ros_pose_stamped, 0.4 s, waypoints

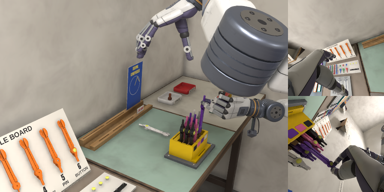R 401 -241 204, 93 -33 16, 33 94 1, 0, tips 16 38 124, 16 57 126, 7 45 63, -10 42 57, -21 41 52. L 523 20 432, 0 0 -100, -100 0 0, 96, tips 15 12 123, 21 -106 124, 4 -106 125, -13 -107 122, -28 -104 102. Base. Camera 444 787 643, 15 -91 -39, -98 -18 4
right_pose: {position: {x: 0.4009, y: -0.2411, z: 0.2038}, orientation: {x: 0.115, y: 0.636, z: -0.124, w: 0.753}}
right_gripper: {position: 0.0000}
right_thumb: {thumb_x: 0.0156, thumb_y: 0.0376, thumb_z: 0.1241}
right_index: {index_x: 0.0158, index_y: 0.0572, index_z: 0.1259}
right_middle: {middle_x: 0.0065, middle_y: 0.0450, middle_z: 0.0631}
right_ring: {ring_x: -0.0098, ring_y: 0.0422, ring_z: 0.0570}
right_little: {little_x: -0.0211, little_y: 0.0410, little_z: 0.0522}
left_pose: {position: {x: 0.5229, y: 0.0198, z: 0.4323}, orientation: {x: 0.708, y: -0.707, z: 0.000, w: 0.001}}
left_gripper: {position: 0.0960}
left_thumb: {thumb_x: 0.0150, thumb_y: 0.0120, thumb_z: 0.1231}
left_index: {index_x: 0.0211, index_y: -0.1056, index_z: 0.1242}
left_middle: {middle_x: 0.0040, middle_y: -0.1062, middle_z: 0.1253}
left_ring: {ring_x: -0.0126, ring_y: -0.1069, ring_z: 0.1215}
left_little: {little_x: -0.0282, little_y: -0.1043, little_z: 0.1022}
base: {forward: 0.0000, left: 0.0000, turn_left: 0.000}

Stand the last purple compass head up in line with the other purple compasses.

right_pose: {position: {x: 0.4059, y: -0.2450, z: 0.1766}, orientation: {x: 0.108, y: 0.645, z: -0.130, w: 0.745}}
right_thumb: {thumb_x: 0.0165, thumb_y: 0.0464, thumb_z: 0.1218}
right_index: {index_x: 0.0176, index_y: 0.0478, index_z: 0.1229}
right_middle: {middle_x: 0.0065, middle_y: 0.0444, middle_z: 0.0637}
right_ring: {ring_x: -0.0099, ring_y: 0.0423, ring_z: 0.0567}
right_little: {little_x: -0.0210, little_y: 0.0407, little_z: 0.0519}
left_pose: {position: {x: 0.5230, y: 0.0197, z: 0.4323}, orientation: {x: 0.708, y: -0.707, z: 0.000, w: 0.001}}
base: {forward: 0.0001, left: 0.0002, turn_left: 0.000}
